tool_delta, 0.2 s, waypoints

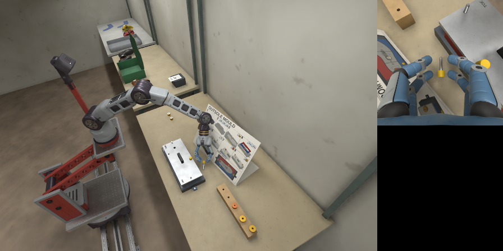R -15 975 700, -8 80 -59, -99 -1 13, 30, tips 18 -23 146, 18 23 146, -18 23 147, -18 -24 147. Base. Camera 1035, -8 69 72, 99 11 0

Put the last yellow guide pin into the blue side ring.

R500500501500499501501i500500500m500500500r500500499 B500500500
